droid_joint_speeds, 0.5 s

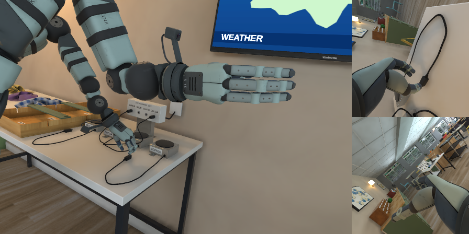R joints 152 -10 -9 137 79 15 170, 391 -475 1199, 77 -63 13, -63 -77 0, 81, tips 13 -10 103, 18 89 104, 3 90 105, -11 90 102. L joints 127 7 30 114 2 18 -75, 499 14 868, 38 12 -92, -32 95 0, 29, tips 13 -18 104, 20 -60 106, 6 -61 105, -8 -34 55. Torso joints 685. Base. Camera 91 -586 1192, 72 65 -23, 69 -72 13

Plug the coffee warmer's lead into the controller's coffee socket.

[0.00, 0.00, 0.00, 0.00, 0.00, 0.00, 0.00, 0.00, 0.000, 0.000, 0.000, 0.000, 0.000, 0.000, 0.000, 0.000, 0.000, 0.000, 0.000, 0.000, -0.18, -0.02, -0.07, -0.11, -0.10, 0.07, -0.12, 0.74, 0.000, -0.004, 0.001, 0.001, 0.005, -0.001, 0.000, 0.004, 0.000, 0.000, 0.000, 0.000, 0.000, 0.000, 0.000, 0.000]
